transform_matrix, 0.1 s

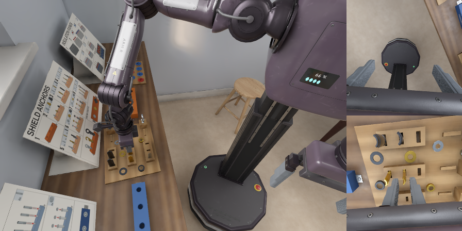R 285 -519 85, 0 0 -100, -79 -61 0, 20. L 375 -19 385, 0 0 -100, 0 -100 0, 110. Base. Camera 593 -226 730, -63 -22 -75, -39 92 5
right matrix: 0.612 -0.791 0.003 0.285 -0.791 -0.612 0.001 -0.519 0.001 -0.003 -1.000 0.085; gripper: 0.020
left matrix: 1.000 0.000 -0.002 0.375 0.000 -1.000 0.002 -0.019 -0.002 -0.002 -1.000 0.385; gripper: 0.110
base: 0.000 0.000 0.000

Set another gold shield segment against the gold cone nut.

right matrix: 0.612 -0.791 0.003 0.286 -0.791 -0.612 0.000 -0.519 0.002 -0.003 -1.000 0.077
left matrix: 1.000 0.000 -0.001 0.375 0.000 -1.000 0.001 -0.019 -0.001 -0.001 -1.000 0.385
